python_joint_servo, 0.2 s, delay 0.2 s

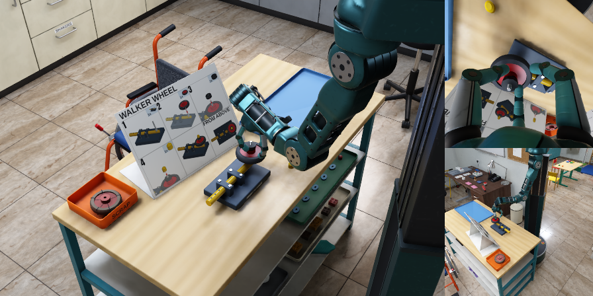R joints 43 15 85 -38 -88 -109, 328 -327 125, 0 0 -100, 47 88 0, 44, tips 0 -28 151, 27 15 152, -28 16 153. Torso joints 830. Base. Camera 162 941 1201, 16 -75 -64, -98 -19 -2
arm.servo_j([0.758, 0.265, 1.484, -0.665, -1.541, -1.894])
arm.gripper.move(0.044)
arm.move_thumb(0.000, -0.028, 0.151)
arm.move_index(0.027, 0.015, 0.152)
arm.move_middle(-0.028, 0.016, 0.153)
torso.move(0.830)
base.move(0.000, 0.000, 0.000)

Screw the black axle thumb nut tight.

arm.servo_j([0.808, 0.326, 1.397, -0.661, -1.487, -1.912])
arm.gripper.move(0.046)
arm.move_thumb(0.000, -0.031, 0.152)
arm.move_middle(-0.027, 0.015, 0.152)
